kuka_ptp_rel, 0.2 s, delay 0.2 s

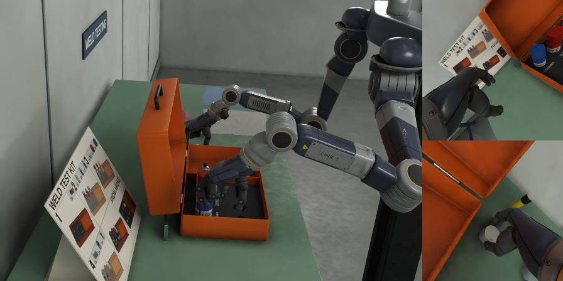R joints 19 20 -8 80 10 -63 -12, 561 -277 27, 0 0 -100, 100 0 0, 34, tips 15 22 124, 24 71 125, 6 70 125, -10 40 60, -21 39 55. L joints 81 62 -71 91 70 -71 -14, 493 406 202, 0 0 -100, -97 25 0, 60, tips 15 -9 125, 24 -84 126, 6 -85 126, -10 -40 66, -22 -39 59. Torso joints 636. Base. Camera 569 1501 837, -3 -92 -40, -100 0 7

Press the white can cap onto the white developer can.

R: PTP_REL {A1 -0.03, A2 1.50, A3 0.18, A4 4.30, A5 -0.16, A6 -5.73, A7 0.89}
R: GRIP(19.1)
R: SET_ring({ring_x 0.1, ring_y 0.4, ring_z -1.2})
L: GRIP(60.4)
